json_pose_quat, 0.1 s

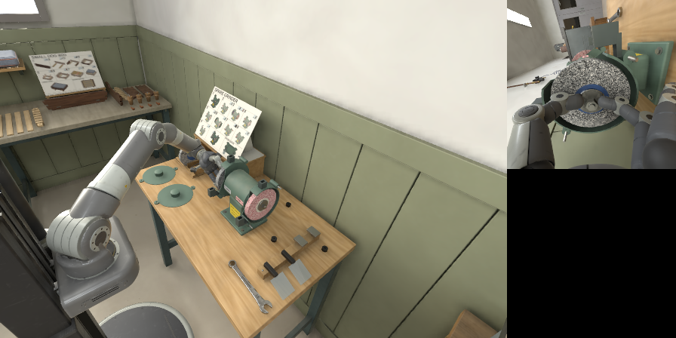R 625 142 169, 7 -100 -5, 22 6 -97, 23, tips 0 -25 158, 30 123 159, 0 21 160, -30 124 157. Base. Camera 125 -645 882, 52 62 -58, 79 -61 5
{"arm": {"position": [0.625, 0.142, 0.169], "rotation": [0.100, 0.055, 0.723, -0.682], "gripper": 0.023, "thumb": [0.000, -0.025, 0.158], "index": [0.030, 0.123, 0.159], "middle": [0.000, 0.021, 0.160], "ring": [-0.030, 0.124, 0.157]}, "base": [0.000, 0.000, 0.000]}

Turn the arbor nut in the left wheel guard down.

{"arm": {"position": [0.640, 0.142, 0.179], "rotation": [0.100, 0.057, 0.723, -0.681], "gripper": 0.021, "thumb": [0.000, -0.023, 0.158], "index": [0.030, 0.125, 0.156]}}
